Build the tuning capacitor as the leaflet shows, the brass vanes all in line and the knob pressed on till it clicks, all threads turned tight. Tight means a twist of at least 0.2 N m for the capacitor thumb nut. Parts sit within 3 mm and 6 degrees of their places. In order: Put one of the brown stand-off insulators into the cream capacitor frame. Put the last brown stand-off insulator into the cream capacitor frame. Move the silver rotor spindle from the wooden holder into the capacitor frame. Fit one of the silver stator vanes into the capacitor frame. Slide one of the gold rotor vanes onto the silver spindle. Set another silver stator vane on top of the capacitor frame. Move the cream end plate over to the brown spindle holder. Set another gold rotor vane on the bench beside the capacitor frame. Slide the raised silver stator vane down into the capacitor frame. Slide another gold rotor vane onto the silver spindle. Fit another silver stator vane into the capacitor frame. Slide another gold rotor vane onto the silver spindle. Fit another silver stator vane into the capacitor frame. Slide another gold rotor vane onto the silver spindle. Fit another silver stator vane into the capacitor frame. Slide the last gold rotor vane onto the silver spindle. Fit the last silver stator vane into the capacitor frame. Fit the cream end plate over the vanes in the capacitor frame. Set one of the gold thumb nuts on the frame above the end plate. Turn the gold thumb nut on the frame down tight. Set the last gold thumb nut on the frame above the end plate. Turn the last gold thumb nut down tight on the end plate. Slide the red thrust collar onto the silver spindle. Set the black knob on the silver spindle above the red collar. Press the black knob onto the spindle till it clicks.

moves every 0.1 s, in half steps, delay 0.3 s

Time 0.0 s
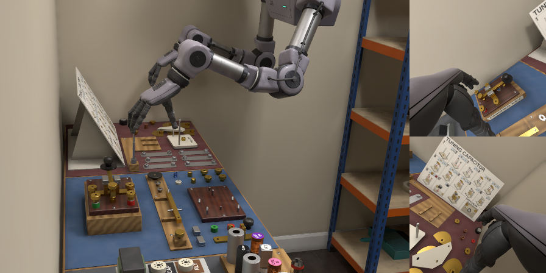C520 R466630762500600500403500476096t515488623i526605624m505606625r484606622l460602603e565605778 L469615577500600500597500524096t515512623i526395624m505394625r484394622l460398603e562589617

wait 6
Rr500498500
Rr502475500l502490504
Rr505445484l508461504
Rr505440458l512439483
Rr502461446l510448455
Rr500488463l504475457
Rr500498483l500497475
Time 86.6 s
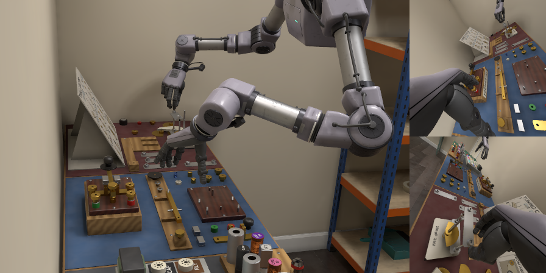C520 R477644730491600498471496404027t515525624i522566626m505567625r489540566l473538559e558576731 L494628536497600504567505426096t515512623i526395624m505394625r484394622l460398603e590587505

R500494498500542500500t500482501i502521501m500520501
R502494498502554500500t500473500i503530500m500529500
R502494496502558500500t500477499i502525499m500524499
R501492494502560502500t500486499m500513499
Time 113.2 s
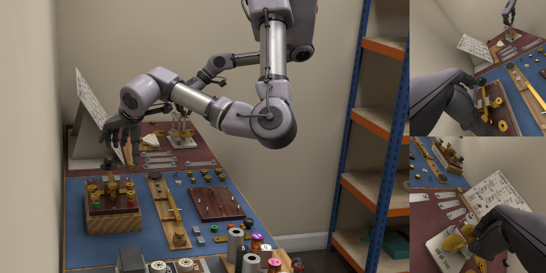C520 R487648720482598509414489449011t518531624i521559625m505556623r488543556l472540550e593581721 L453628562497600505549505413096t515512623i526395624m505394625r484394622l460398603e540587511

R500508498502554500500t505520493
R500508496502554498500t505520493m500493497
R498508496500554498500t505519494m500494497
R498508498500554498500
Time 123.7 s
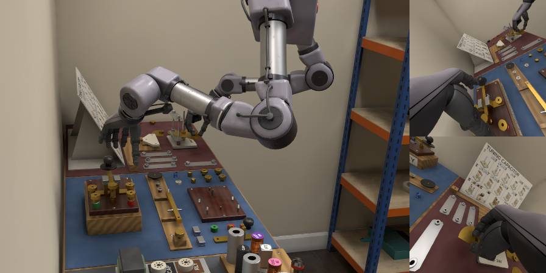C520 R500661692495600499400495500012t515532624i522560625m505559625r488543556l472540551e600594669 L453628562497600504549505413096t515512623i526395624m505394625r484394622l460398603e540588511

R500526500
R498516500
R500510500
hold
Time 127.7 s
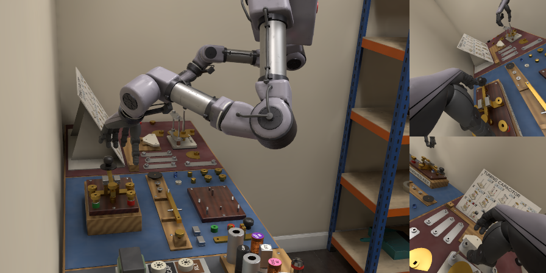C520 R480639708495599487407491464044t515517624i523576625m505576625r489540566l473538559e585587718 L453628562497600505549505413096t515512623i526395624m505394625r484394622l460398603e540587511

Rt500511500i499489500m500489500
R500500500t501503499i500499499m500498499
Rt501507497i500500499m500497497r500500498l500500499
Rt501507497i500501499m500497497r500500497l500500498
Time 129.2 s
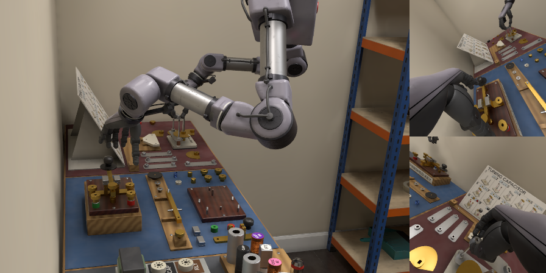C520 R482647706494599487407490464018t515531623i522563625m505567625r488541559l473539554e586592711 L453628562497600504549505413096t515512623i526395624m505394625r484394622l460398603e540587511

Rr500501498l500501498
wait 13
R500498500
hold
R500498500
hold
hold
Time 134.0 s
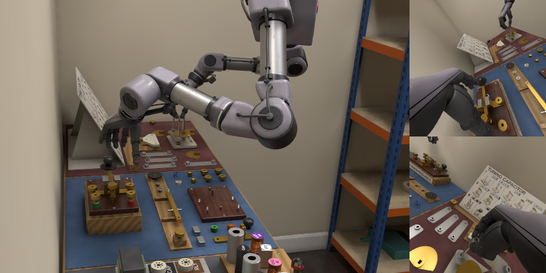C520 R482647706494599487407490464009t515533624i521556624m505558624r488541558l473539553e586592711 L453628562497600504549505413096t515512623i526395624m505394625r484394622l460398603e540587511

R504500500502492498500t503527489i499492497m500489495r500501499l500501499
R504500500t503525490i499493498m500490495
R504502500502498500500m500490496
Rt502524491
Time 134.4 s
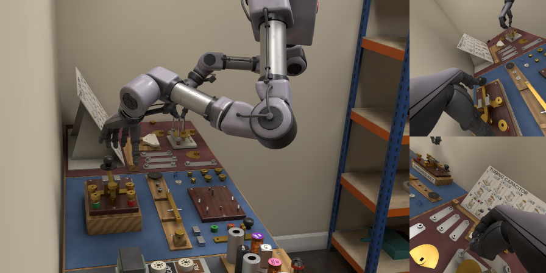C520 R482647706496599487408491461009t515532624i521556624m505557625r488542556l472539551e585591712 L453628562497600504549505413096t515512623i526395624m505394625r484394622l460398603e540587511

R500502498502500500500t501513496i500496499m500493497
R498504498504500500500i500495498m500492496
Rt500511496
R500502498502500502500t500511496i500496498m500493497
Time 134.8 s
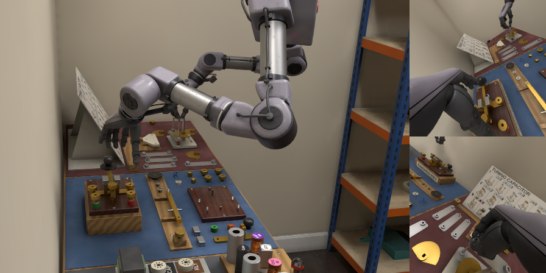C520 R483647706497599488409492459006t515536623i521556625m505558625r488543556l472540551e585591712 L453628562497600504549505413096t515512623i526395624m505394625r484394622l460398603e540587511

hold
Rt500514495i500496499m500493497
Rt500516494i500494498m500491496
Rt500517494
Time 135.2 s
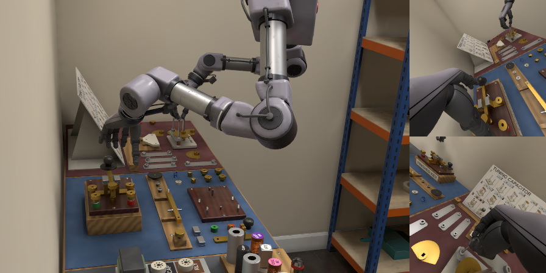C520 R483647706496599491409493459006t516535624i521556624m505557625r488543556l472540551e585592710 L453628562497600504549505413096t515512623i526395624m505394625r484394622l460398603e540587511

hold
Rt500516494
R500502500
R500506498502500500500
R500510498502498500500
R500510498502496500500t500515495i500495498
R500508500
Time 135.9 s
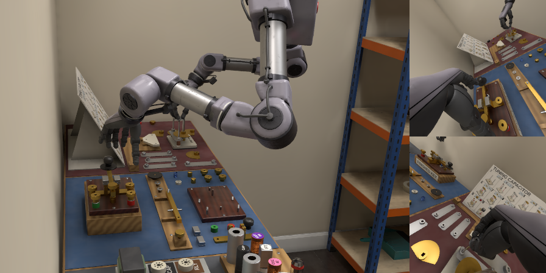C520 R483648706496600491409493459006t515536624i521556624m505557625r488543556l472540551e585592710 L453628562497600504549505413096t515512623i526395624m505394625r484394622l460398603e540587511

R500510500500504500500t500516494i500494498
R500510500t501518493i500493497m500490495
R500510500t500514495i500495498m500492496
R500506500502498500500
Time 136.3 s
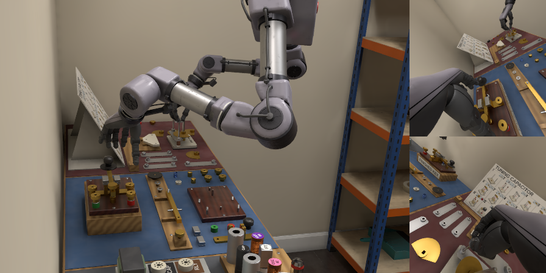C520 R483650706496600492410493457006t515536624i521556624m505557625r488543556l472540551e585593708 L453628562497600504549505413096t515512623i526395624m505394625r484394622l460398603e540587511

hold
Rt500515494m500491496
Rt501518493i500494498m500490495
Rt501520492i499492498m500488495
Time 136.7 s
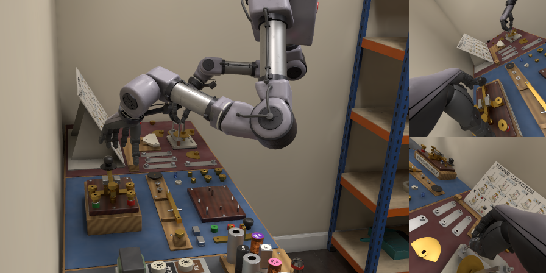C520 R483652706496600493409494459006t515536624i521556624m505558625r488543556l472540551e585594707 L453628562497600504549505413096t515512623i526395624m505394625r484394622l460398603e540587511

R500514498t500516494i500494498m500490496
R500536498
R500550498t500515495
R500554500t500514495i500495498m500491496
R500544498504500502500t500516494
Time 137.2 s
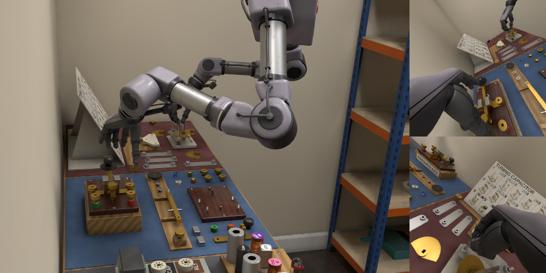C520 R483653706496600493409494459006t515536623i521556625m505558625r488543556l472540551e584595706 L453628562497600504549505413096t515512623i526395624m505394625r484394622l460398603e540587511

R500528498508500503500t500513495i500496499m500492496
R500512498508500501500
Rt500515494i500495498m500491495
Rt500515495
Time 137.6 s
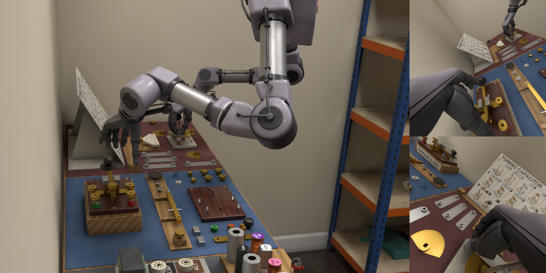C520 R483664706496600494409494459006t515536624i521556625m505557625r488543556l472540551e581598700 L453628562497600504549505413096t515512623i526395624m505394625r484394622l460398603e540588511

R500500500t500516494
Rt501520492i500493497m500489494
Rt500510497i500496499m500494498
Rt500499500i500500501m500500501
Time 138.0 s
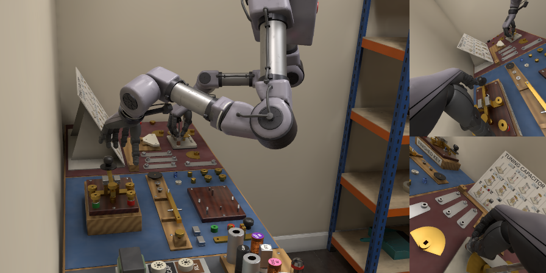C520 R483665706496600497409495458006t515536623i521556624m505557625r488543556l472540551e581599698 L453628562497600504549505413096t515512623i526395624m505394625r484394622l460398603e540588511

Ri500501500m500501500
Rt500499500
Ri500501499m500501499
Rt500499500i500502500m500501500
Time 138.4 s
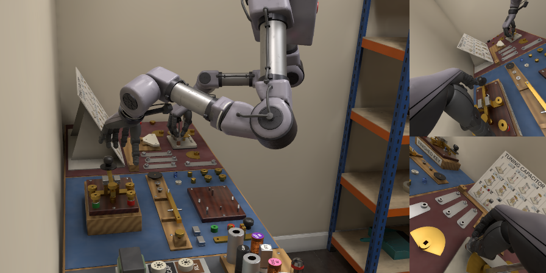C520 R483665706495600497409495458008t515534624i521557625m505558626r488543556l472540551e581599698 L453628562497600504549505413096t515512623i526395624m505394625r484394622l460398603e540587511

Rt500495500i501506500m500505500
Rt500493500i501507501m500507500r500498505l500499504
Rr500497506
Rt500498500m500503500r500498508l500499504
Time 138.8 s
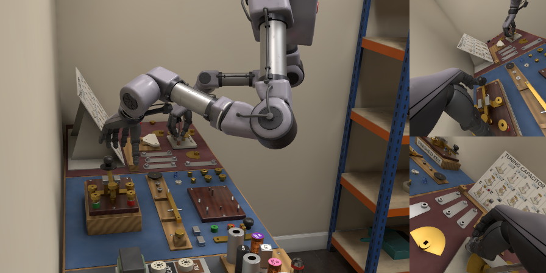C520 R483665706495600497409495458011t515533624i521559624m505560625r488543556l472540551e581599698 L453628562497600504549505413096t515512623i526395624m505394625r484394622l460398603e540587511

Rr500499506l500499504
Ri500501500l500499504
R500498500r500500502l500499504
hold
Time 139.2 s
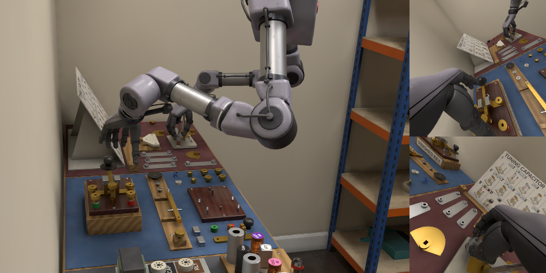C520 R483665706495600497409495458023t515527624i522565625m505566625r489540563l473539555e581599698 L453628562497600504549505413096t515512623i526395624m505394625r484394622l460398603e540587511

Rl500499501
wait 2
R500472500t500496500i500505500m500504500
R500442500t500492500i501508500m500508500
R502416504t500489500i501511500m500511500
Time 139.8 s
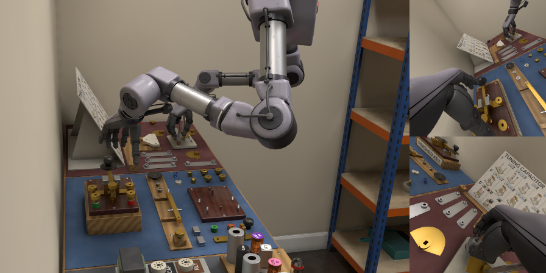C520 R483665706495600498409495458023t515528624i522566625m505566625r489540566l473538559e581598698 L453628562497600504549505413096t515512623i526395624m505394625r484394622l460398603e540587511

R503406512500504502500t500490500i501510500m500510500
R512432545500520500500
R519468581500536500500i500503500
R524492598500542500500
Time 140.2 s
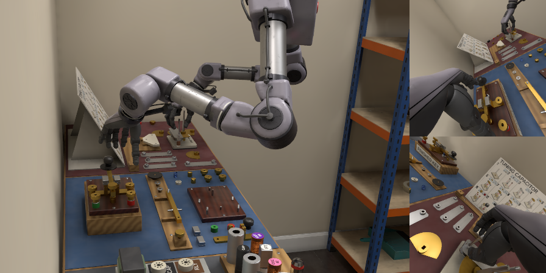C520 R483654706495600498409495458037t515521624i523573625m505573625r489540566l473537559e585596703 L453628562497600504549505413096t515512623i526395624m505394625r484394622l460398603e540587511

R524508600500542500500
R524524596500536500500
R521538589500526500500
R521548583502518500500
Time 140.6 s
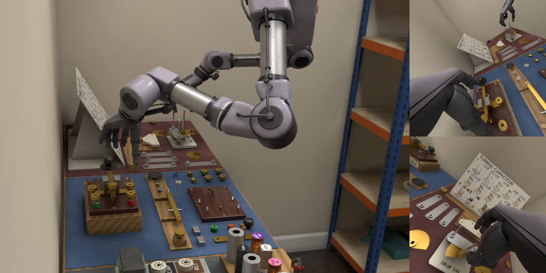C520 R487644721495600499402495480050t515515624i523579625m505580625r489540566l473537559e592583720 L453628562497600505549505413096t515512623i526395624m505394625r484394622l460398603e540587511

R518554575502514500500
R518560569502510500500
R515560563500506500500
R512550553500504500500
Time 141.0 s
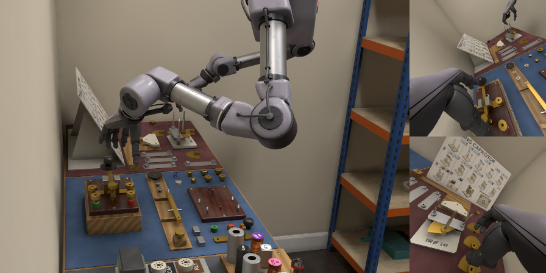C520 R492652740495600499400495501050t515514624i523579625m505580625r489540566l473537559e593576728 L453628562497600505549505413096t515512623i526395624m505394625r484394622l460398603e540587511

R509540541
R506524522502502500500
R502508506
hold
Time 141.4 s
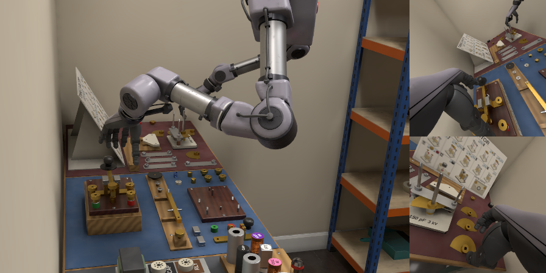C520 R495664754495600499400495506050t515514624i523579625m505580625r489540566l473537559e588579728 L453628562497600504549505413096t515512623i526395624m505394625r484394622l460398603e540587511

hold
hold
R499520488t500504500i500497500m500497500
R498540478t500508500i499493500m500493500
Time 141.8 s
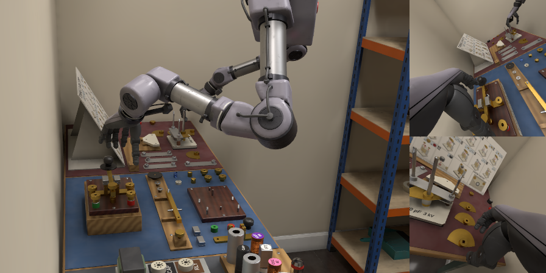C520 R496667757495600500400495507050t515514624i523579625m505580625r489540566l473537559e587580727 L453628562497600504549505413096t515512623i526395624m505394625r484394622l460398603e540587511

R498548478500502500500t500511500i499490500m500490500
R499544490t500511500i499489500m500489500
R500526498t500509500i499489500m500489500
Rt500509500i499490500m500489500
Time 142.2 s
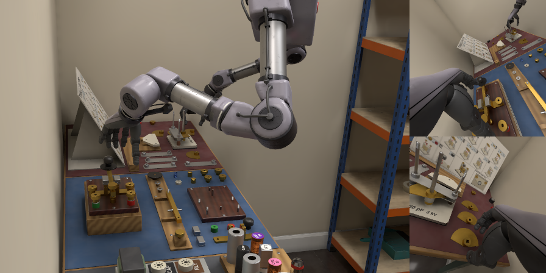C520 R496670756495600500400495507047t515516624i523578625m505578625r489540566l473537559e585584723 L453628562497600504549505413096t515512623i526395624m505394625r484394622l460398603e540588511

Rt500507500i499495500m500495500
Rt500502500i500495499m500496500
R502504500t501506498i500495498m500497498
Rt502516494i499490497m500492496r500500497l500500498
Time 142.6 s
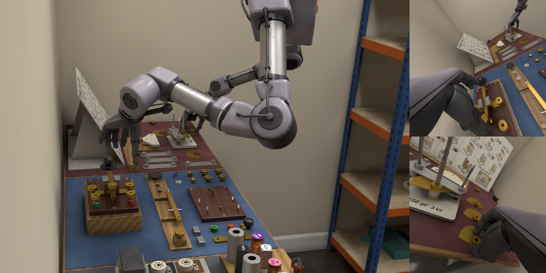C520 R495677753495600501400495508019t515529624i522565626m505563625r489540566l473537559e583588720 L453628562497600504549505413096t515512623i526395624m505394625r484394622l460398603e540587511

Rt503525490i499487496m500488494
Ri499488496m500489495r500500497l500500497
Rt503525490i499487495m500488495r500500497
Rl500500498
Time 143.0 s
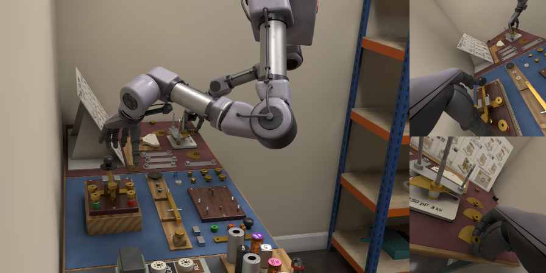C520 R495677753495600501400495508013t515532624i522561625m505560624r489540565l473537559e583588720 L453628562497600504549505413096t515512623i526395624m505394625r484394622l460398603e540588511

R502498500r500500497l500500498
R502478498r500501497l500500498
R500452496500498500500t503523491i499488496m500489495l500501498
R497426490500494500500
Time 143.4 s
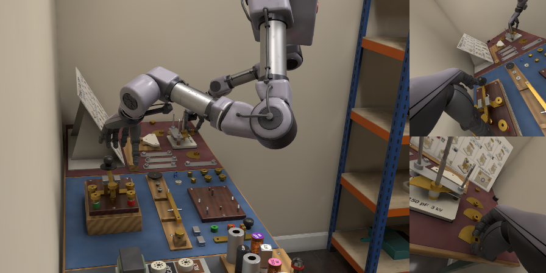C520 R495677753495600500400495508011t515533623i522560625m505559625r489540561l473537556e583588720 L453628562497600504549505413096t515512623i526395624m505394625r484394622l460398603e540588511

R494408480500488500500t502522492i499489496r500501498l500501498
R491404467500484500500t502521492m500490495l500501498
R489408459498480500500t502520493r500501498
R488414453498478500500t502519493i499490497m500490496r500501499l500501499
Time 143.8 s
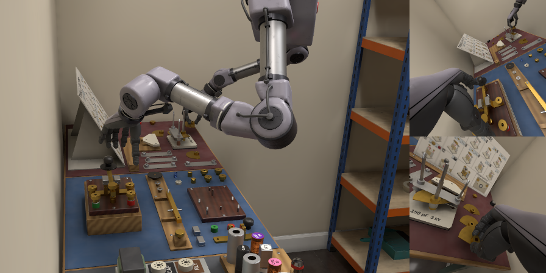C520 R495665752495600501400495505011t515533623i522560625m505559625r488541558l473538553e588582724 L453628562497600504549505413096t515512623i526395624m505394625r484394622l460398603e540587511

R486418449500476500500l500501499
R485434439498472500500m500491496
R484454433498468500500t502518494
R482480429498466500500
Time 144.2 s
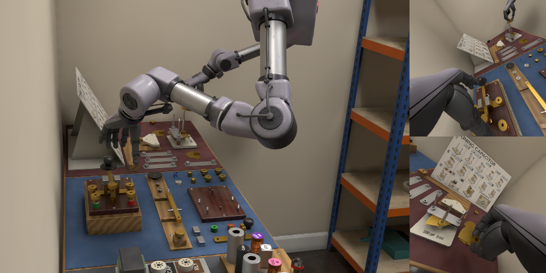C520 R493647744495600500400495492012t515533623i522560625m505559625r488542556l472539551e592566737 L453628562497600505549505413096t515512623i526395624m505394625r484394622l460398603e540587511

R482506431498468500500t502517495
R485516441498472500500t502517494i499491497
R491518461500482500500m500492496
R494512480500490500500t502516495i499492497
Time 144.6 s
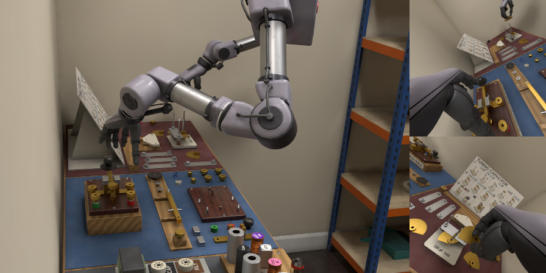C520 R489637728495600499406495466012t515533624i522560625m505559625r488543556l472540551e590561741 L453628562497600504549505413096t515512623i526395624m505394625r484394622l460398603e540588511

R497506490500494500500
R498502498
Rt502517494i499491497
hold
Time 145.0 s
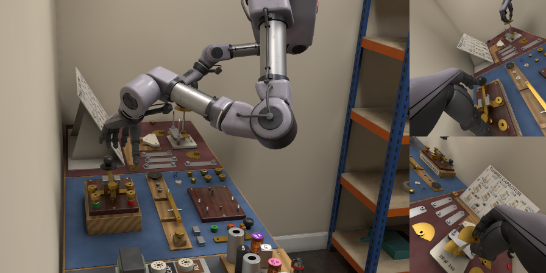C520 R487641720495600498411495454012t515533624i522560625m505559625r488543556l472540551e589575731 L453628562497600504549505413096t515512623i526395624m505394625r484394622l460398603e540588511

hold
Rt502519493m500491496
hold
hold
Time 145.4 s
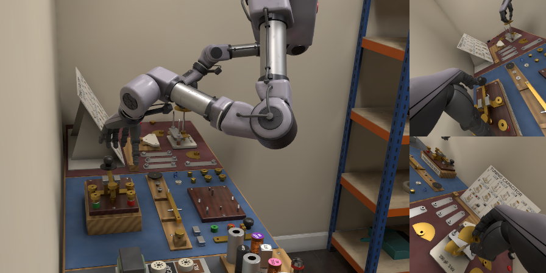C520 R487641720495600498411495454012t515532624i522560625m505559625r488543556l472540551e589575731 L453628562497600504549505413096t515512623i526395624m505394625r484394622l460398603e540587511

R498504498496504498500
R498510498494508497500
R498514498496506498500
R498514498
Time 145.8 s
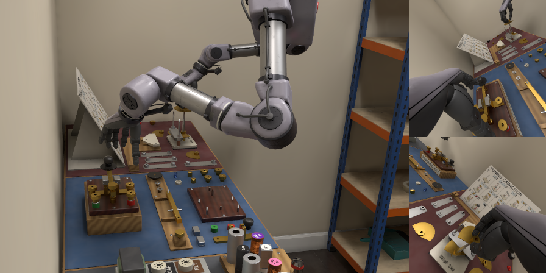C520 R487641720495600498411495454012t515533624i522560625m505559625r488543556l472540551e589575731 L453628562497600504549505413096t515512623i526395624m505394625r484394622l460398603e540587511

hold
R500502500
hold
hold
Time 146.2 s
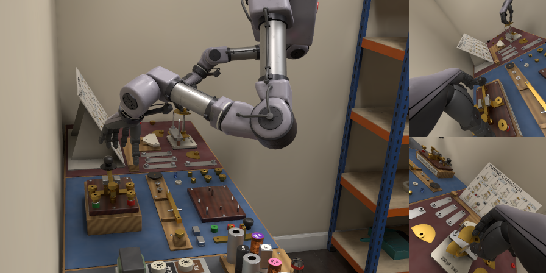C520 R487644719497600495410495458012t515533624i522560625m505559625r488543556l472540551e588578728 L453628562497600504549505413096t515512623i526395624m505394625r484394622l460398603e540587511

R500514500
R500526500
R500532500
R500530500
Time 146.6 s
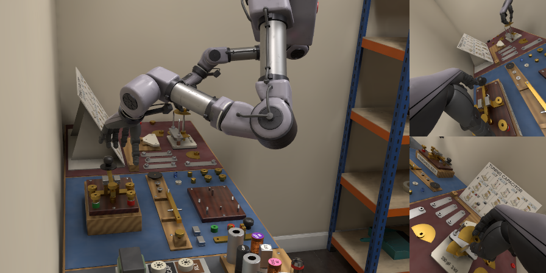C520 R487644719496600495410495458012t515533624i522560625m505559625r488543556l472540551e588579728 L453628562497600504549505413096t515512623i526395624m505394625r484394622l460398603e540587511

R500524500
R500518500500502500500
R500510500500518500500
R500502500500536500500t502517494i499490496
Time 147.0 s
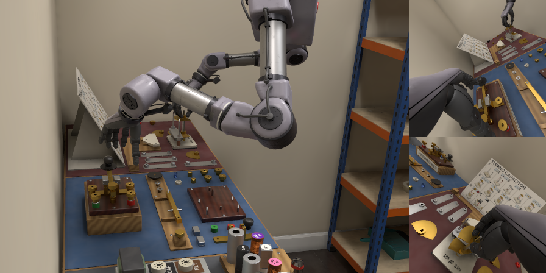C520 R487651719496600495410495458012t515533624i522560625m505559625r488543556l472540551e587583723 L453628562497600504549505413096t515512623i526395624m505394625r484394622l460398603e540588511

R500502498500546500500
R500502498500548500500
R498500498500548502500t502519494
R500500500502542500500t502520493m500490496
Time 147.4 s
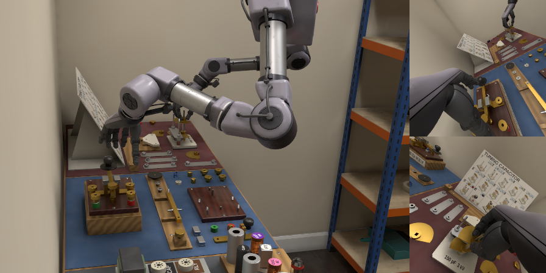C520 R487653719496600495405495471012t515533624i522560625m505559625r488543556l472540551e589587717 L453628562497600504549505413096t515512623i526395624m505394625r484394622l460398603e540588511

R500500500502526500500i499489496
hold
hold
hold
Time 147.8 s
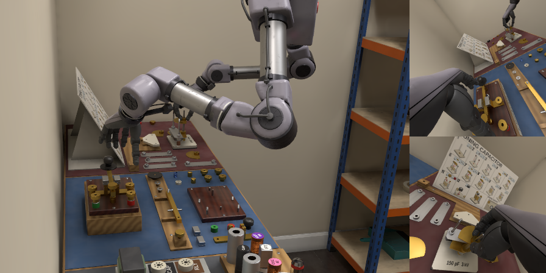C520 R487653719495600497400495507012t514533624i522560625m505559625r488543556l472540551e592592705 L453628562497600504549505413096t515512623i526395624m505394625r484394622l460398603e540588511

Rt502518494i499490497m500491496
R500502500
R500518500500498500500
R500534500500496500500
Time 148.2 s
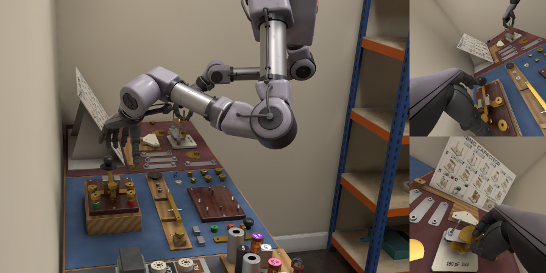C520 R486653719494600498401494509012t514533624i522560625m505559625r488543556l472540551e592593703 L453628562497600504549505413096t515512623i526395624m505394625r484394622l460398603e540588511

R500542500500494500500t502516495i499491497m500492496
R500542500i499492497
R500532500500498500500t502515495
R500518500m500493497
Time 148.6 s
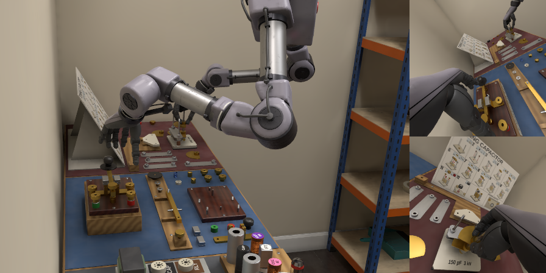C520 R486658719494600497400495507012t514533624i522560625m505559625r488543556l472540551e591594701 L453628562497600504549505413096t515512623i526395624m505394625r484394622l460398603e540588511

R500508500
Rt502517494m500492496
Rt502518494i499491497
hold
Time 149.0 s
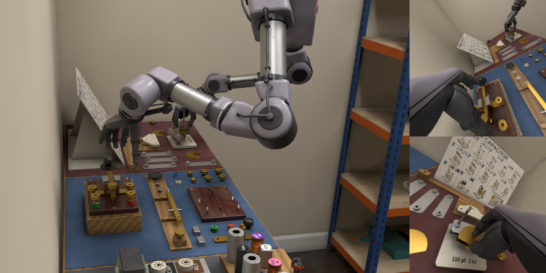C520 R486664719494600497400495505012t515532624i522560625m505559625r488543556l472540551e588596699 L453628562497600504549505413096t515512623i526395624m505394625r484394622l460398603e540588511

Rt502514495i500493497m500493497
R500500500t501505499i500498499m500498499
Rt500499500i500501500m500501500
R500498500
Rt500499500i500501500m500501500
R500500500i500501500m500501500
Rt500497500i500503500m500503500
